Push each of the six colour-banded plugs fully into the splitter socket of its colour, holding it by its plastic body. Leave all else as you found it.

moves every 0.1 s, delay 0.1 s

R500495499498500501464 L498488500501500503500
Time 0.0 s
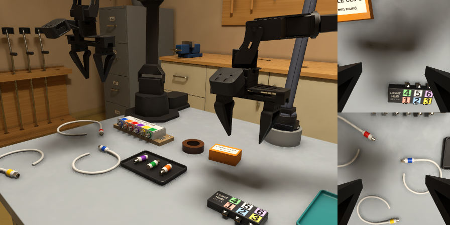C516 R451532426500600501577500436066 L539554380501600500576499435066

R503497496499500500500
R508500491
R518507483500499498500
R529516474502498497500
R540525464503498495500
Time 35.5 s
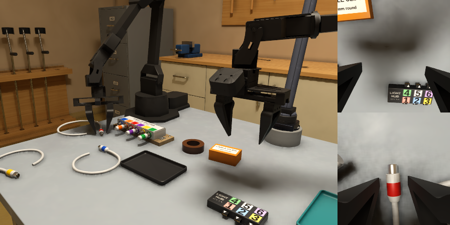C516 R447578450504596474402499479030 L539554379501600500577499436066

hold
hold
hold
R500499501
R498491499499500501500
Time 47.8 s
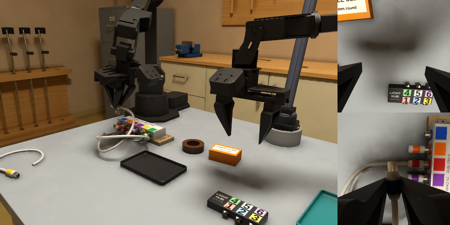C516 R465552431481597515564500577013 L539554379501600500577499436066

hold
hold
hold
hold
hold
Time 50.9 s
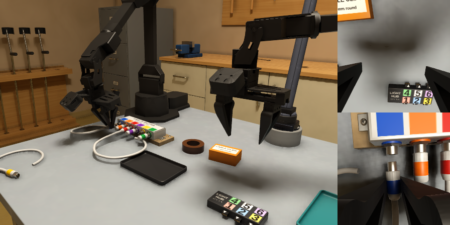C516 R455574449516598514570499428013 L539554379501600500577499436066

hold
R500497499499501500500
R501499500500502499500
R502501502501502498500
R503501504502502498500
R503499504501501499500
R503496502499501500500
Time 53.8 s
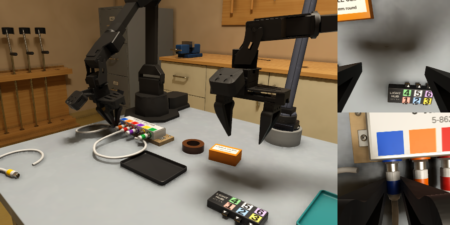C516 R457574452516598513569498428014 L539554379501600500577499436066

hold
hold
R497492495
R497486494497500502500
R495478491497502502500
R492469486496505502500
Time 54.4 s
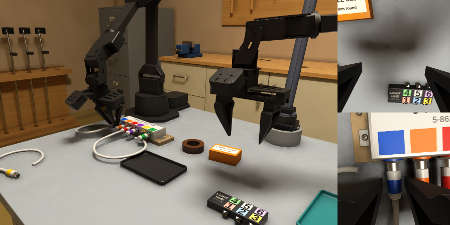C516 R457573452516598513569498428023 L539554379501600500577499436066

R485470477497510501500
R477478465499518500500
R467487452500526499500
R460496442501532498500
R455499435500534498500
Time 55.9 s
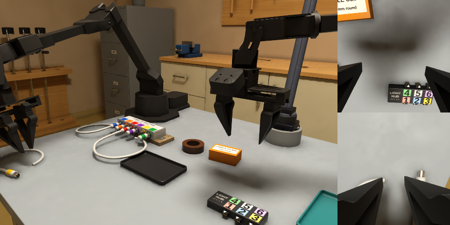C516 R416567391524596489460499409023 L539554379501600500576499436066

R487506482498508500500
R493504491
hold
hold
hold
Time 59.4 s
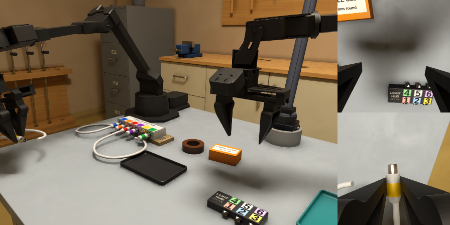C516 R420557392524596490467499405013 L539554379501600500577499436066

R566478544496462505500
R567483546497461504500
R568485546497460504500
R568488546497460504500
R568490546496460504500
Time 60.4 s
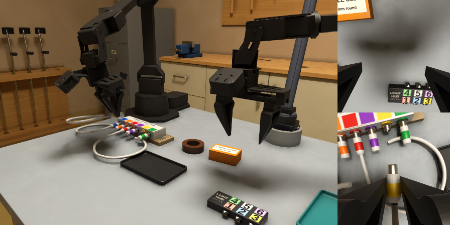C516 R468558426519597513563498422013 L539554379501600500577499436066

R513539509
R507540506
R505534505
R505524506
R506510504498500500500
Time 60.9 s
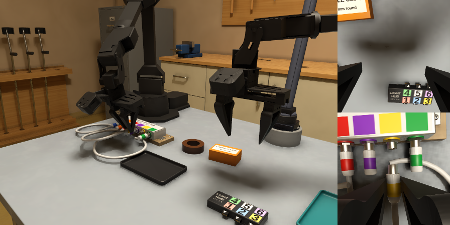C516 R473571429516598515570499428013 L539554379501600500576499436066

R506500503497500500500
R505495502
hold
hold
hold
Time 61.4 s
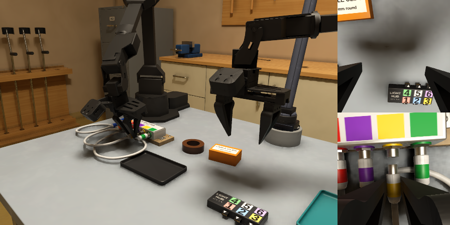C516 R475574431517597515570499428013 L539554379501600500577499436066

R501492498
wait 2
R501495498498500500500
R502497499500500499500
R503498502501499499500
R504499504
R504496503500499499500
R504494502498500500500
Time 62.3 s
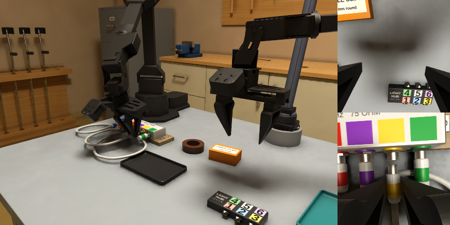C516 R475574431517597516570499428013 L539554379501600500576499436066

R504493502
R504493501497500500500
R503493501
hold
hold
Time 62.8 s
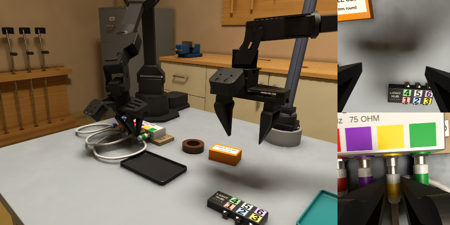C516 R476574432518597516570499428013 L539554379501600500577499436066

R504494502
R506495504499499500500
R509497507500499499500
R513498510501499498500
R516498513502499497500
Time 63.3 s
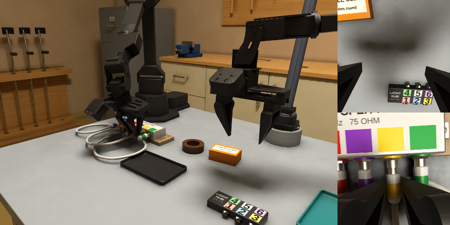C516 R477574433517597515570499429013 L539554379501600500577499436066

R518499515503499497500
R518499515504499497500
R515499512
R510498508502499498500
R504497504501499499500
R500495500499499500500
R497494496498500501500
R496494496
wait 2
R496494495497500501510
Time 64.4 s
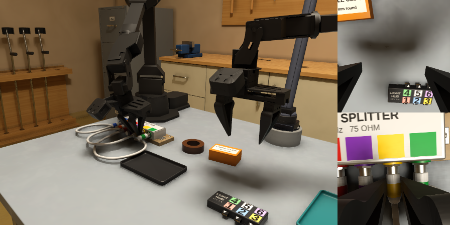C516 R477574434517597515570498428013 L539554379501600500576499436066

hold
R497494495
hold
R498490495
R500482494496500501500
R500470495
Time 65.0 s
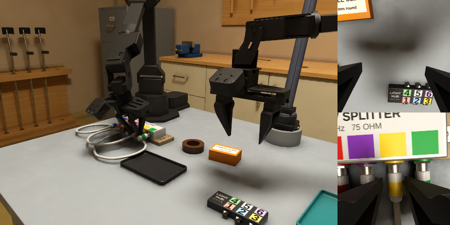C516 R477574434517597515570499428023 L539554379501600500576499436066

R500455495
R500442495495500501500
R499431496
R499427497
R500428498
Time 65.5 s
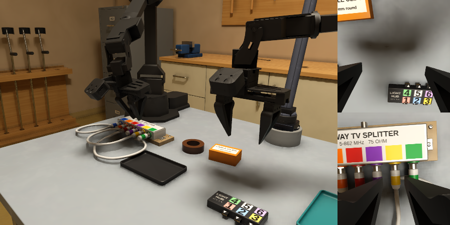C516 R477557434517597515570498428023 L539554379501600500577499436066

R500437498
R499450498
R499464498
R499476498
hold
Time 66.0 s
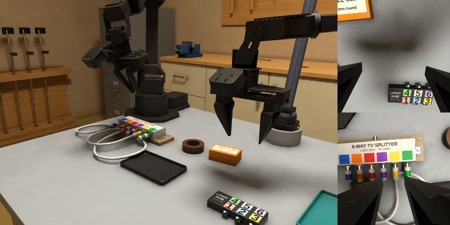C516 R477542434517597515570498428023 L539554379501600500576499436066

hold
hold
hold
hold
hold
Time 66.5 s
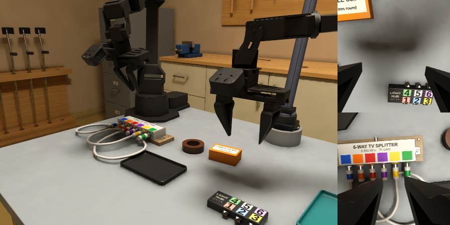C516 R477541434517597515570498428023 L539554379501600500576499436066

hold
hold
hold
hold
hold
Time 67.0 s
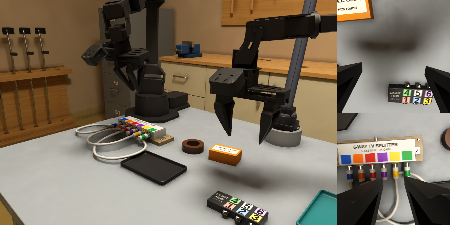C516 R477541434517597515570498428023 L539554379501600500576499436066

done
